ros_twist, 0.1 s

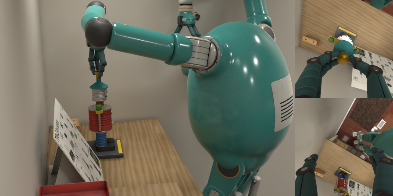R 308 -182 380, 0 -1 -100, -99 17 0, 126, tips 0 -75 146, 12 74 147, -12 74 147. L 428 263 332, 1 0 -100, -90 44 -1, 20, tips 0 19 145, 12 -18 146, -12 -19 146. Base. Camera -818 1646 745, 57 -78 -27, -81 -59 -2

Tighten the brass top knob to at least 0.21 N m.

right_twist: {linear: {x: 0.000, y: 0.000, z: 0.000}, angular: {x: 0.00, y: 0.00, z: 0.00}}
right_gripper: {position: 0.126}
right_thumb: {thumb_x: 0.000, thumb_y: 0.000, thumb_z: 0.000}
right_index: {index_x: 0.000, index_y: 0.000, index_z: 0.000}
right_middle: {middle_x: 0.000, middle_y: 0.000, middle_z: 0.000}
left_twist: {linear: {x: 0.000, y: 0.000, z: 0.000}, angular: {x: 0.00, y: 0.00, z: 0.00}}
left_gripper: {position: 0.018}
left_thumb: {thumb_x: 0.000, thumb_y: 0.215, thumb_z: 0.090}
left_index: {index_x: 0.000, index_y: -0.161, index_z: 0.060}
left_middle: {middle_x: 0.000, middle_y: -0.161, middle_z: 0.060}
cmd_vel: {linear: {x: 0.000, y: 0.000}, angular: {z: 0.00}}
